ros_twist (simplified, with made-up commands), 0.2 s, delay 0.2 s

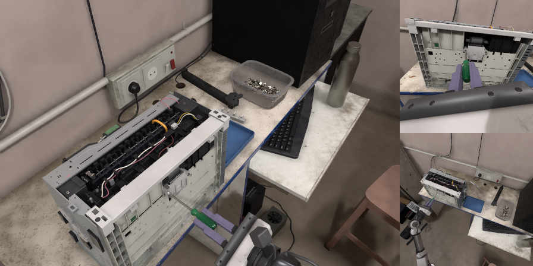R 751 212 940, 99 -7 -8, -4 -95 32, 15. Camera 543 493 1521, 44 -57 -70, -80 -60 -1

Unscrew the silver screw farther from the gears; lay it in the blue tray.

twist: {linear: {x: -0.010, y: 0.014, z: 0.001}, angular: {x: 2.06, y: -0.07, z: -0.05}}
gripper: {position: 0.000}
